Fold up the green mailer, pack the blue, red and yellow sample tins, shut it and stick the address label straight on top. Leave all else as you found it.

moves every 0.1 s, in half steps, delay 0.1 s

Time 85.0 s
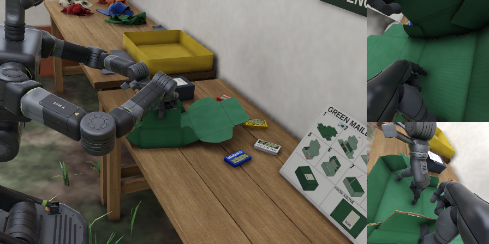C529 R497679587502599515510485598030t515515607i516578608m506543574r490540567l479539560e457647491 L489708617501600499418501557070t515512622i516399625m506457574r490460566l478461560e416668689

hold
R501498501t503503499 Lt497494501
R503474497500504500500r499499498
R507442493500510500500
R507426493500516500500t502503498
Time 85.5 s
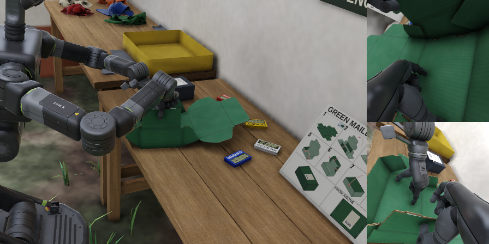C529 R498674586502599515513485598028t517517607i516578608m506543574r490540565l479539559e457645491 L489708617501600499418501557070t515512622i516399625m506457574r490460566l478461560e415668689

R506436500500518500500r500500501 Li501509502
R501466517500524500500t499499500
R497494533500530500500t498497501i499501500
R477518536501534499500t498491509i499506508e500488500
R456526530504536498500t498489515i499512517
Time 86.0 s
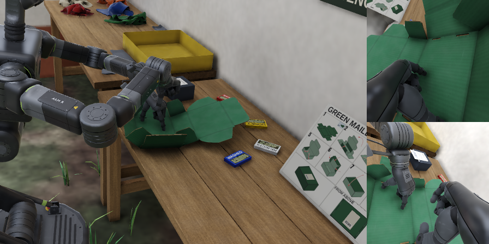C529 R497667591506599514534485593031t516516608i515580610m506543574r490540566l479539560e458640491 L489708617501600499418501557069t515512622i515399625m506457574r490460566l478461560e415668689

R431532518506534497500t499485516i500514516
R414538510506532497500t498483510i500513509
R405540504506532497500t501483503i501512501
R404540503506534497500t501487499i500511498
R403540505506534497500t500493498 Lt498495501i502510502
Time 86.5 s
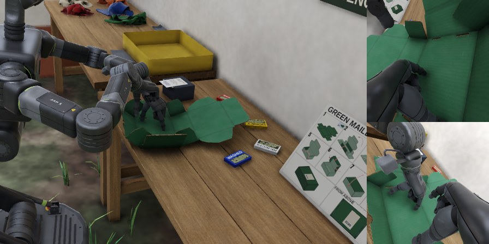C529 R477676593513598516559479578066t516491624i515602625m506543574r490540566l479539560e455644487 L489708617501600499418501557069t515512622i515399625m506457574r490460566l478461560e415668689

R407538506506532497500t499497499i500504499
R437524506504522498500e511526529
R472510504503510500500t500499500e506508514
hold
hold
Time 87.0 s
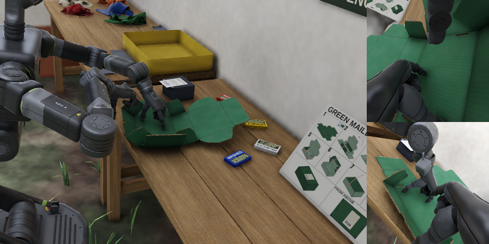C529 R463682594517597517570476567072t515487623i515606624m506543574r490540566l479539560e457649492 L489708617501600499418501557069t515512622i515399625m506457574r490460566l478461560e415668688

hold
hold
Ri501500500m500501508r500499503
Ri503500500m498510530r500498517l502496509 Lt498496500
Ri505500500m498538546r498518545l500505534 Li502510502
Ri505500500m498559540r496551552l496535548 Lt498495501
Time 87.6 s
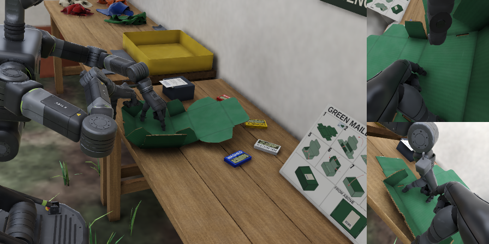C529 R463682594517597517570476567073t515488623i517605624m506546594r490537577l480536565e457649492 L489708617501600499418501557070t515512622i515399625m506457574r490460566l478461560e415668688

Rm500553520r498566536l492565533
Rm501526503r500546512
Rm500510500r501523499l498531495 Li503509502
Rr500509498l499512494
hold
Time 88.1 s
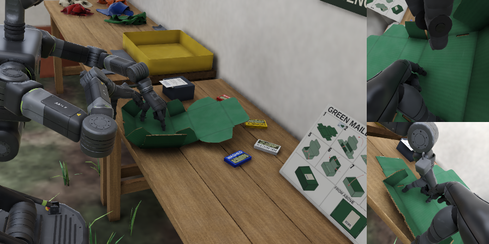C529 R463682594517597517570476567096t515487623i521605624m504604625r488603623l473599605e457649492 L489708617501600499418502557070t515513622i515400625m506457574r490460566l478461560e415668688

R506514500504500496500t500511502i500489502m500491500r500495499l499495503 L493528504499502504500i502509503
R510540498512500487500t500516502i500484502m500488500r500488500l500489505 L495528506492502509500t498495500
R514562500518502481500t500515501i500484501m500488500r500488500l500488504 L496528507486502512500
R516568504518500481500t500511500i500489500m500489500r500488500l500495502 L496528507485502513500i502509502
R519558509515500484500t500504500i500496500m500490500r500489500l500496500 L496528507485502513500t498495501
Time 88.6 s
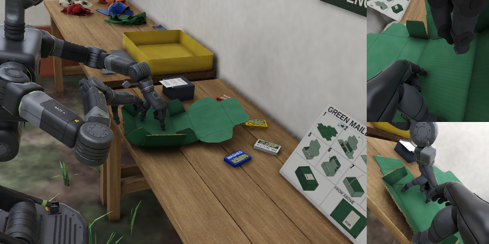C529 R466690594526593525567464564073t515503625i521589626m504593625r487594622l473589609e451660488 L489708618496600493418501557069t515512622i516400626m506457574r490460566l478461560e415668689

R524542509510500490500t500505500i500497500m500495500r500495500l500498500 L496530507483502515500i502508501
R526518508t500501500i499500500m500501500r500496500e494508497 L497530506483502515500i501508502
R524496503501500499500t500508500i500496500m500501500r500496500l500498500e504488498 L495528506486502512500
R523482502499500501500t500518499i500491500m500497500 L496528504489502509500t496494501i500508502
R521480501496500504500t501528496i500486499m500493499 L494528503
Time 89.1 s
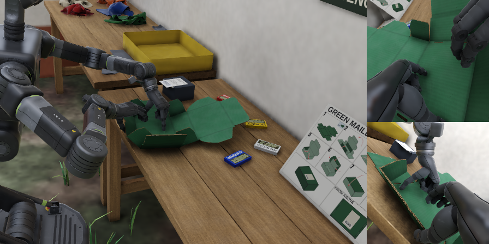C529 R472696595531590530565457562058t516512625i521582626m504587625r487583622l473585609e450663487 L490708618486597479418501557069t517512622i517400626m506457574r490460566l478461560e414670689

R526486502490500510500t500520497i500491499m500495499 Li499508501
R528496505482500519500t499489500i500507500m499500500r500502500l500502500 Lt495494501i499507501
R533510509474500528500t498481501m500502501
R536528509467500532500t497479500 Lt495494501i499508502
R531542507464500535500t497488499 Lt494494501
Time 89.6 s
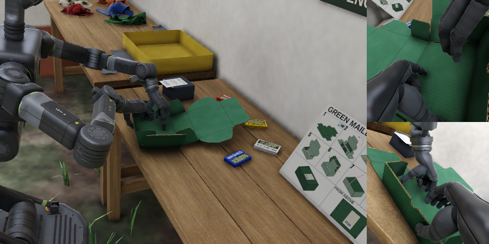C529 R477696596517597517570476567060t517508625i521583625m504584625r487584622l473587609e456654493 L490708618486597478418501557069t517512622i517400625m506457574r490460566l478461560e414670688

R523546502463500537500t497495499 Li499509502
R513542498469500534500t497500500e523478549 Li498509501
R504536496475500526500t498503500e517484538 Lt493495500i498508501
R501528496485500516500t498505501 L499508504
R501530496492500509500t499506501 L509470508
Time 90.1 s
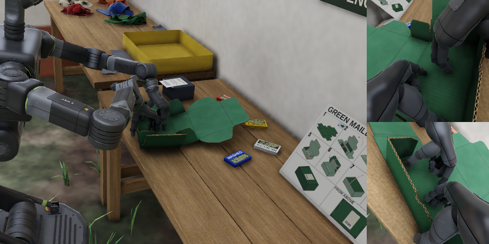C529 R479705595491599491572513568067t514502624i521584625m504584626r487585622l473587609e462649504 L490708618486597478418501557069t516512622i515400625m506457574r490460566l478461560e415670688

R503524497t499506501 L523436511497496503500t494495501i499510502
Rt501506500i500499500m499500500r500496500l500496500 L530414512493490504500t502502501i500498500e523458499
Rt502510500i500497500m500499500r500493500l500493500 L533424515490484507500t505504501i501489498e520462499
Rt502510500 L536438520486476512500t505505500i501488497e514470500
R496522493t501505500i500499500m500501500 L536450523483472515500i501492498
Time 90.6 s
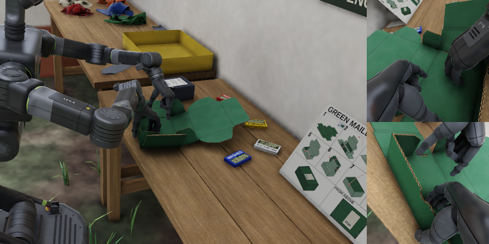C529 R480706595490599491571513569056t515510624i521580625m504580625r487580622l473581609e462649504 L495693621483595473414499550068t513511623i515400625m506457574r490460566l478461560e419662688

Rt500500501i500500501 L538452524482470513500i500496499
Rt500497501i499501501 L536452523482470513500
Rt500497500i500502501m500502501 L536452523483470515500
Rt500498500m500502501 L535452524483470515500
L536452523483468515500
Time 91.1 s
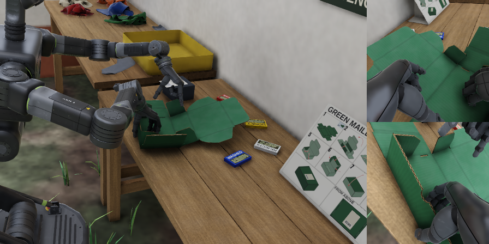C529 R480706596491599492571513569057t515508624i521580625m504581625r487578622l473580609e461650503 L506679627481586452403493524072t515512623i515395624m506457574r490460566l478461560e422657687

Rt500499500i500503501 L536454523483468515500
L535454522483470515500
Rt500499500 L526462519488476510500
L513480509493488504500
hold
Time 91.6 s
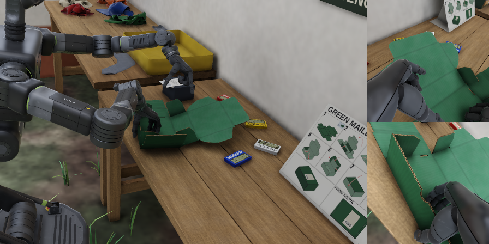C529 R480706596491599492572512569059t515506624i521580625m504581625r487578622l473580609e461649503 L513670631485578439401484504072t515512623i515395624m506457574r490460566l478461560e425652685

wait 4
L499498499
hold
hold
hold
Lt500501500i500498499m500500501
Lt500506497i501491496m499496512r500500506l501500501
L499500499t500514492i503479489m498473535r499492526l501500515
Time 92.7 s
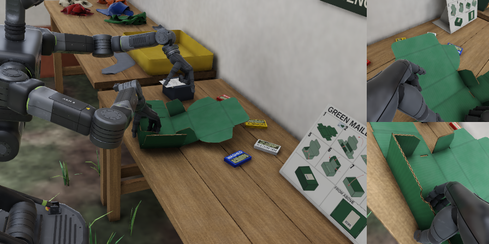C529 R480706596491599492572512569060t515506624i521580625m504581625r487578622l473580609e461650503 L513670631485577438401484504074t515514622i515395624m506456577r490460567l479461560e425653685

Lt502519487i505477485m498435538r495454548l497479540
Lt500517487i505482487m499421521r494420536l492437539
Lt499511491i503490491m500442501r497419511l489417509
Lt497505495i501495494m500474493r502453493l491436486
Lt497502498i500498497m500489495r504481491l498470480
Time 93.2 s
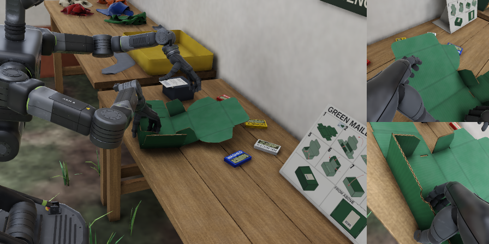C529 R480706596491599492572512569060t515506624i521580625m504581625r487578622l473580609e461650503 L513670631485577438401484504096t514536607i521370608m504375610r485375608l468381590e425653685

Lt500501499r502493495l501491491
R496524493 L500506500494494500500t502495505i500508507m500502504r501503503l503502502
R496526493 L499522501484482502500t502489509i500511510m500510509r500504504
R496528493 L497536503476474505500t501492507i500503502m500502501r500505505
L496540504472472507500t500500499i500502501m500502501r500501501l501500500
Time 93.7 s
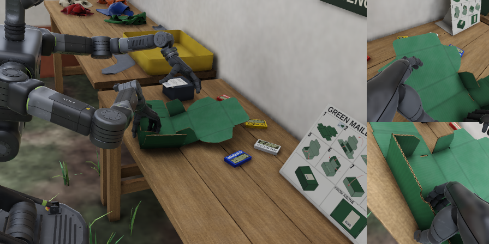C529 R480706596491599492572512569059t515505624i521579625m504581625r487578622l473580609e461650503 L513673631491571431402483496096t515528614i521378614m504377615r487375610l471380589e421657687

L497540503472472504500t500500499i500503502m500504503r500505504l501502502
L497544503472472504500t501500500m500505504e464540518
L499550501479478502500t500498502m500504503l501503503e471536511
L501558501489488503500t500498502l500502502
L493556496496496502500t500498501
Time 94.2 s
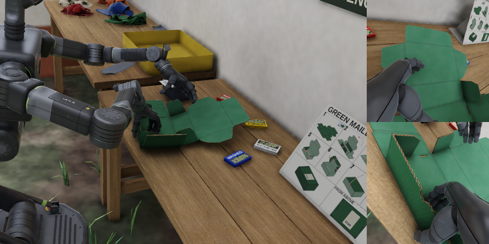C529 R480706596491599492572512569059t515505624i521579625m504580625r487578622l473580609e461650503 L513685631504556418405478480096t515528614i521381616m504380617r487380614l472383592e414668690

L480538495t500497502i500502501m500502501l500501501
L470516494500500500500t500489505i500507503m500505501
L470506494500500503500t500499501i500499500m500500499
L469498493m500498499
L467488491500500503500t500505498
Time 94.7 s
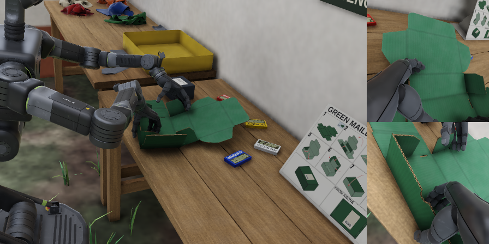C529 R480706596491599492572512569059t515505624i521579625m504580625r487578622l473580609e461650503 L506690630504556417405476480096t515523617i521382617m504382617r487380614l472384593e409671693

L462482491500500500500
L457484490501500496500
L453490489503500491500
L449496487502500486500r498503501l500501501
L449504487502502483500
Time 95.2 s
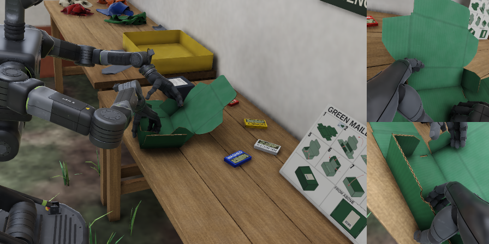C529 R480706596491599492572512569059t515505624i521579625m504580625r487578622l473580609e461650503 L495686627509557418403485479096t515525616i521381617m504380617r489378612l471383593e400671699

L447512489502502480500r497504502l501501501
L453518489504500479500e450512521
L460522490504500481500r496503502
L470522491502500483500r496503502
L479522494502500483500
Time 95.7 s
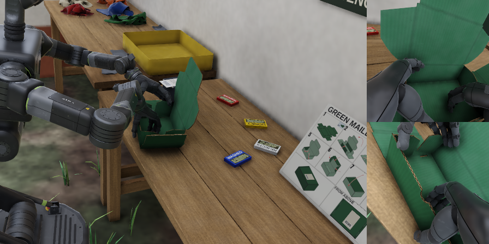C529 R480706596491599492572512569059t515505624i521579625m504580625r487578622l473580609e461650503 L485689626518558420402503480096t515525616i521381617m504380617r489379613l471383593e389675704

L484522496502500483500t500497502i500503502m500501501r497504503l501503503
L493518499504500484500t500495502i500506503r498504503
L497516500501500487500t500489504i500509504m500503501
L500512500501498493500t500488504i500508503m500503501r498508505l501506505
L501510501501498496500t497496502i500502501m500501500
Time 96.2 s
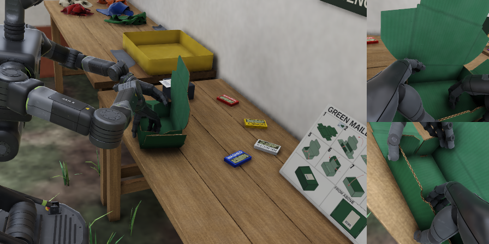C529 R480706596491599492572512569059t515506624i521579625m504580625r487578622l473580609e461650503 L483692626526557422403517480096t519519618i521389621m504383618r489383616l472386595e383678703

Rt500503500i500502501m500501501
Ri500505501m500504501r500507500l500507500
Rt500502500i500502501m500501501r500498500l500498500 L504510498t497499500i500501500m500501501l500503502
Ri500502500 Lt498497501r498503502
R494526492 Lt498498501l500503502
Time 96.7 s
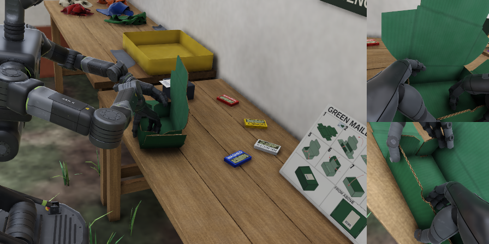C529 R480706596491599492572512569057t515508624i521579625m504580625r487578622l472579609e461650503 L483692626527557422404519480096t517518619i521390621m504384619r490387618l471390598e383679703

R490512490 Lt498500500
R483492489 Lt498501499i500499500r498503501
R480456492t500501500i500504501m500502501r500509500l500509500 Lt498501499i500498500
R483416495t500503500i500499501m500498500r500504500l500504500 Lt498501499m500499500
R490392499t500506500i500498500m500497500 Lt498501500r497502501
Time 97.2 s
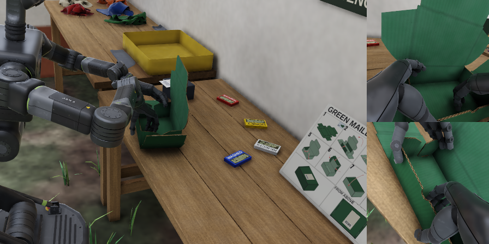C529 R477698594489599490571515568059t515509624i521583626m504582626r487582622l472584609e462646503 L484692626528557422404519480096t517520618i521388621m504384619r491388619l471391599e383679703

R496388499t500501500i499500500m500499500e506438505 Lt498501500
R503388500t500508499i500497499m500497499e504436507
R506392500t500502500i500499500m500499500e502440507
R508400491500498500500t500505500i500497500m500498500
R512414478503494497500t500499500i500500501m500501500 Lt498500500
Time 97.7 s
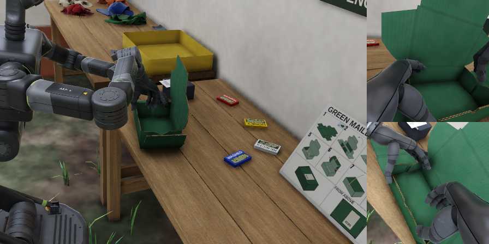C529 R478669593489599489571515569048t515516624i521579625m504579625r488580622l472582609e463631504 L484692626528557422404519480096t517522618i521388621m504383619r491388619l471391599e383679703

R521444451507484496500 Li500499500
R530474424511476494500i500501500m500501500
R537498403514472494500
R538506396515470495500
R539508394515468492500
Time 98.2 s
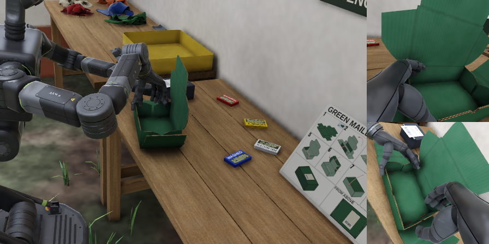C529 R486664576495600497557505582050t515514624i521580626m504580625r488580622l472582609e454634484 L484692625528557422404519480096t517522618i521387621m504383619r491388619l471391599e383679703

R541508395515468492500e436524416
R541508395515466492500
R541506395515466492500
R539508397515468492500
R539508397514468491500
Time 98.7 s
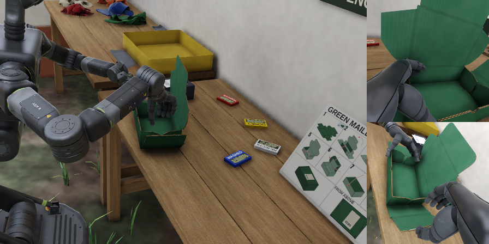C529 R496666550500599511531489594050t515514624i521580626m504580625r488580622l472582609e439640467 L484692625527557422404519480096t517522618i521387621m504383619r490388619l471391599e383679703

R538514404512470493500
R533524415512472493500
R522548447510480495500
R511574480506488497500e494520497
R500594508501494499500
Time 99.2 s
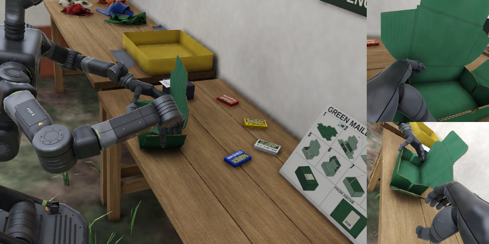C529 R503675533502598521511478597050t515514624i521580626m504580625r488580622l472582609e435645465 L484692625527557423404519480096t516523618i521387621m504383619r490388619l471391599e383679703

R496598516501498499500
R495568514
R497530506
hold
hold
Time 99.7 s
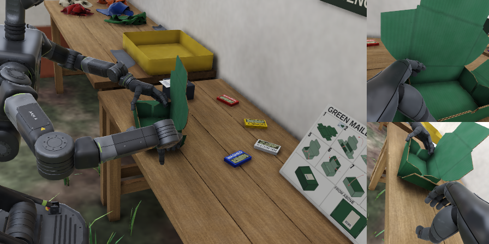C529 R503689535503597522510478597050t515514624i521580626m504580625r488580622l472582609e435650465 L484692625527557422404519480096t516523618i521387621m504383619r490388619l471391599e383679703

hold
R499498501
R497496503
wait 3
R492502529506496500500
R486506558514494500500
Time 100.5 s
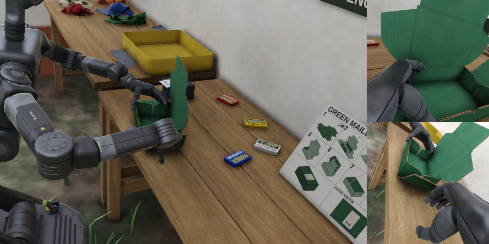C529 R502689536503597522510478597050t515514624i521580626m504580625r488580622l472582609e435650465 L484692625527557422404519480096t516523618i521387621m504383619r490388619l471391599e383679703

R484506576517492499500
R485500571518490498500e516516518
R488490565518488492500
R491484563517486488500
R489484561518486487500
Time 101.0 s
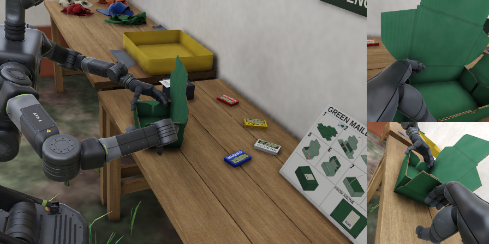C529 R499689553503593537501463593050t515514624i521580626m504580625r488580622l472582609e439654469 L484692625527557422404519480096t516523618i521387621m504383619r490388619l471391599e383679703

R491486560519486488500
R493490557519490488500
R495492558517494488500
R495496555515498490500
R496498551512498490500e509516517
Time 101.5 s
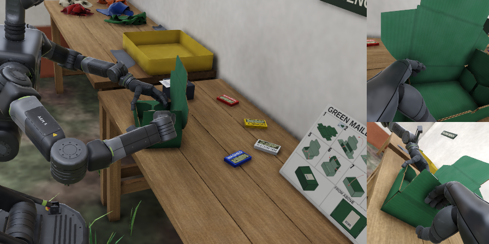C529 R498686570509585552488449585049t515514624i521577625m504579625r488580622l472582609e441661474 L484692625527557423404519480096t516523618i521387621m504383619r490388619l471391599e383679703

R497504550e512512519
R495510550e515508522
R493520546494500497500i500507500
R497524535487500496500i501507500
R499528524479500496500
